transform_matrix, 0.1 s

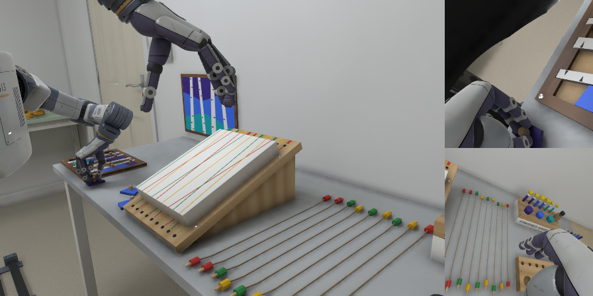R 490 -388 331, 0 0 -100, 100 0 0, 96, tips 15 -12 123, 21 106 124, 4 106 125, -13 107 122, -28 104 102. L 248 239 29, 0 0 -100, 100 -8 0, 6, tips 15 -34 124, 24 -54 125, 6 -56 125, -9 -41 65, -21 -39 59. Base. Camera 423 -898 397, 21 94 -27, 97 -24 -5
right matrix: -0.001 1.000 0.000 0.490 1.000 0.001 0.000 -0.388 0.000 0.000 -1.000 0.331; gripper: 0.096; thumb: 0.015 -0.012 0.123; index: 0.021 0.106 0.124; middle: 0.004 0.106 0.125; ring: -0.013 0.107 0.122; little: -0.028 0.104 0.102
left matrix: 0.084 0.996 0.000 0.248 0.996 -0.084 0.001 0.239 0.001 0.000 -1.000 0.029; gripper: 0.006; thumb: 0.015 -0.034 0.124; index: 0.024 -0.054 0.125; middle: 0.006 -0.056 0.125; ring: -0.009 -0.041 0.065; little: -0.021 -0.039 0.059
base: 0.000 0.000 0.000

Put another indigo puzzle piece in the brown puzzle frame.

right matrix: -0.001 1.000 0.000 0.489 1.000 0.001 0.000 -0.388 0.000 0.000 -1.000 0.331
left matrix: 0.082 0.997 0.000 0.248 0.997 -0.082 -0.001 0.239 -0.001 0.000 -1.000 0.054; gripper: 0.005; thumb: 0.015 -0.036 0.124; index: 0.024 -0.054 0.126; ring: -0.009 -0.041 0.064; little: -0.021 -0.039 0.058
